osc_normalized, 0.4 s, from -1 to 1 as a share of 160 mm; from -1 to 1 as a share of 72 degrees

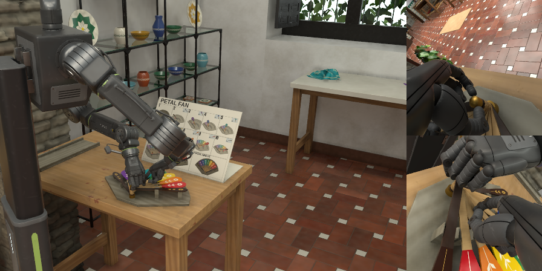R 343 -135 885, -1 1 -100, -56 83 1, 0, tips 27 66 79, 24 92 102, 4 34 54, -8 31 49, -19 32 45. L 249 -110 890, 0 0 -100, 19 98 0, 10, tips 14 -23 91, 16 -53 92, 5 -38 62, -9 -35 55, -18 -33 49. Base. Camera -358 -1390 1639, 55 76 -36, 81 -58 2

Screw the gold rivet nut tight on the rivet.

[0.000, 0.000, 0.000, 0.000, 0.000, 0.000, 1.00, 0.000, 0.000, 0.000, -0.001, 0.006, 0.001, 0.000, 0.000, 0.000, 0.000, 0.000, 0.000, 0.000, 0.000, 0.000, 0.000, 0.000, 0.000, 0.000, 0.000, 0.000, 1.00, -0.010, -0.060, -0.017, 0.010, 0.070, -0.020, 0.000, 0.000, 0.000, 0.000, 0.000, 0.000, 0.000, 0.000, 0.000, 0.000, 0.000, 0.000]
